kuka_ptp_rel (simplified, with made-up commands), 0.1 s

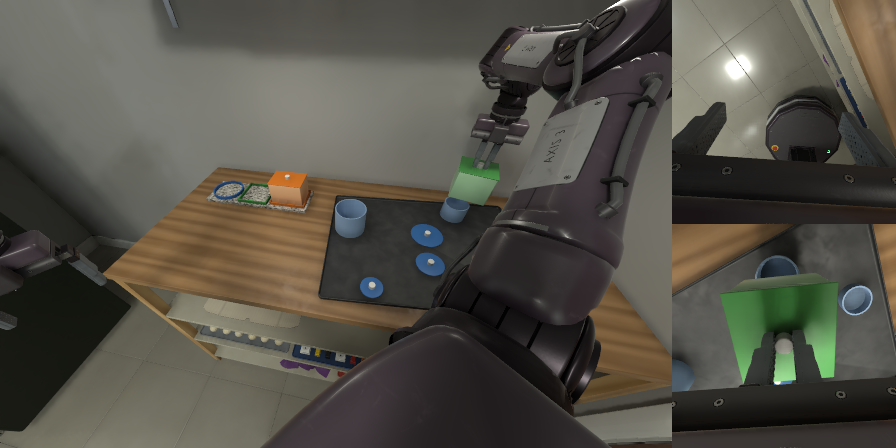R joints -13 129 -37 54 -71 60 -55, 269 -749 233, 0 0 -100, -93 -36 0, 16. L joints 126 18 -132 73 -73 41 138, 587 180 185, 0 0 -100, 0 -100 0, 110. Torso joints 699. Base. Head -42 44. Camera 117 -59 553, 53 -48 -70, -67 -74 0

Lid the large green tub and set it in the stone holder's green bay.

R: PTP_REL {A1 2.54, A2 0.92, A3 1.81, A4 3.90, A5 -0.68, A6 -2.24, A7 5.71}
R: GRIP(0.0)
L: PTP_REL {A1 0.05, A2 -0.15, A3 -0.02, A4 -0.15, A5 -0.10, A6 0.13, A7 -0.06}
SET_torso({t1 -0.9})
